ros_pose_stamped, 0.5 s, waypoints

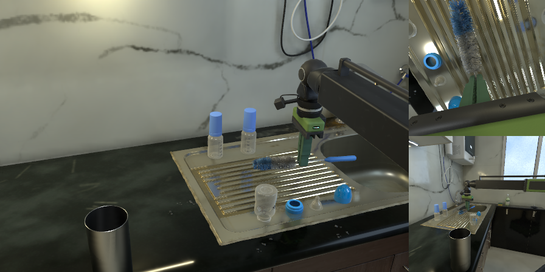R 735 577 76, 0 0 -100, 82 58 0, 3. Camera -302 376 667, 80 39 -45, 44 -90 0
pose: {position: {x: 0.7347, y: 0.5773, z: 0.0755}, orientation: {x: 0.460, y: 0.888, z: 0.000, w: 0.001}}
gripper: {position: 0.0032}

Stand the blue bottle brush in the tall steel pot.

pose: {position: {x: 0.7346, y: 0.5773, z: 0.1238}, orientation: {x: 0.458, y: 0.889, z: 0.004, w: -0.001}}
gripper: {position: 0.0000}
